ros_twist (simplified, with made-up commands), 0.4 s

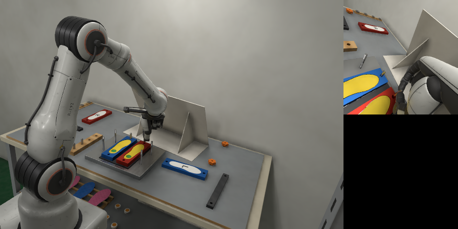R 628 13 82, 6 3 -100, 86 50 7, 0, tips 24 53 154, 27 77 156, 9 64 89, -15 61 79, -31 59 72. Base. Camera -344 -496 683, 85 34 -39, 42 -90 11

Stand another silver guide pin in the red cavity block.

twist: {linear: {x: -0.004, y: 0.003, z: -0.002}, angular: {x: 0.00, y: 0.00, z: 0.00}}
gripper: {position: 0.000}
thumb: {thumb_x: 0.000, thumb_y: 0.000, thumb_z: 0.000}
index: {index_x: 0.000, index_y: 0.000, index_z: 0.000}
middle: {middle_x: 0.000, middle_y: 0.000, middle_z: 0.000}
ring: {ring_x: 0.000, ring_y: 0.000, ring_z: 0.000}
little: {little_x: 0.000, little_y: 0.000, little_z: 0.000}
cmd_vel: {linear: {x: 0.000, y: 0.000}, angular: {z: 0.000}}
